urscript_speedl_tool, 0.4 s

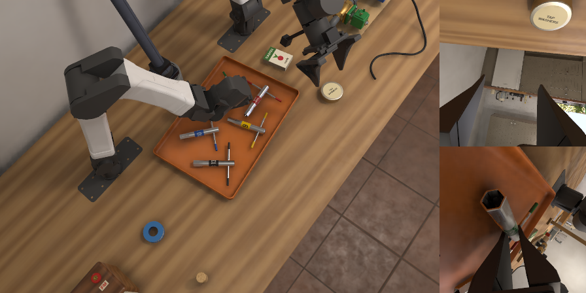R -64 926 573, 33 60 73, -31 -66 68, 16. L 198 812 531, 44 64 -63, 82 0 58, 75. Camera 947, -8 92 39, 100 9 0

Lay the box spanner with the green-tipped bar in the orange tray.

speedl(in_tool([-0.006, 0.001, 0.006, -0.03, -0.03, -0.02]), a=5) # right
rq_move(236) # right
speedl(in_tool([0.000, 0.000, 0.000, 0.00, 0.00, 0.00]), a=5) # left
rq_move(0) # left
